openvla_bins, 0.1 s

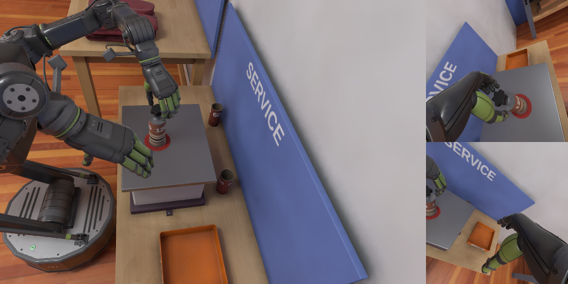R -194 39 533, -16 61 78, 98 1 19, 96, tips 15 -12 123, 21 106 124, 4 106 125, -13 107 122, -28 104 102. L -169 -101 800, -16 60 78, -66 -65 37, 57, tips 15 -10 125, 21 -83 126, 4 -81 125, -13 -82 122, -27 -80 110. Base. Camera 957, 16 -61 -77

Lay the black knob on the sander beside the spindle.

128 128 128 128 128 128 255 128 128 128 128 128 128 128 128 128 128 128 128 128 128 128 128 128 127 127 131 133 102 128 125 128 128 132 128 128 132 128 128 132 128 128 134 128 128 128 128
